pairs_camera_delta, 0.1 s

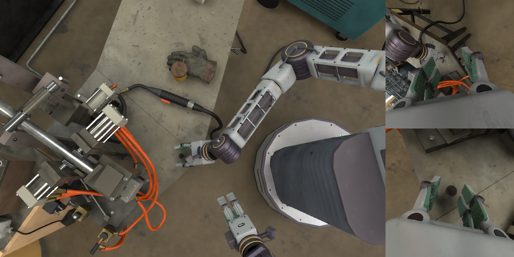R -38 105 1032, -62 17 76, -10 -98 14, 50. L 113 245 822, -22 -35 91, 31 86 41, 60. Camera 1082, 0 -13 -99

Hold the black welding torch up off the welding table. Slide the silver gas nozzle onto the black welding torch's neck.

R: position x=+6 y=-4 z=-21 grip=+19 | L: position x=-1 y=-1 z=+0 rotation rx=-0.2 ry=-0.2 rz=+0.0
